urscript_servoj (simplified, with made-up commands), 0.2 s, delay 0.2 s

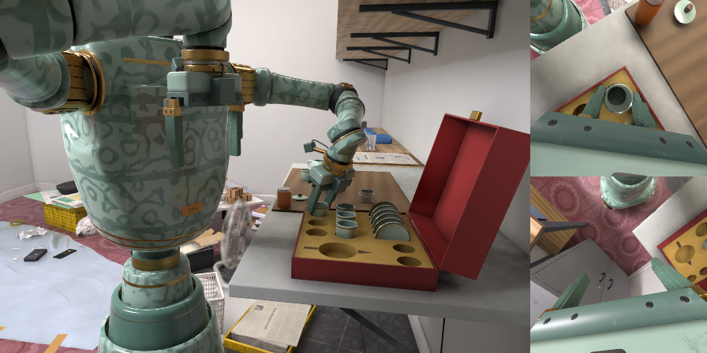R joints 111 43 -82 124 -116 122 -139, 383 -156 260, 0 0 -100, 0 100 0, 110. L joints 89 55 -101 118 130 -113 84, 338 266 60, -39 12 -91, 28 96 1, 45. Torso joints 288. Base. Camera 823 -562 362, -61 76 -23, 78 63 1
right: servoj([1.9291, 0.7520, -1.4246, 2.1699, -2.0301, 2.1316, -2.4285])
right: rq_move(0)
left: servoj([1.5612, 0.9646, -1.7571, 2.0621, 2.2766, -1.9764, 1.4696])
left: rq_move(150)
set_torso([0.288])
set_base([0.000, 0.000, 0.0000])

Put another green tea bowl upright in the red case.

left: servoj([1.5604, 0.9673, -1.7573, 2.0630, 2.2754, -1.9761, 1.4676])
left: rq_move(117)
set_base([0.000, 0.000, -0.0003])
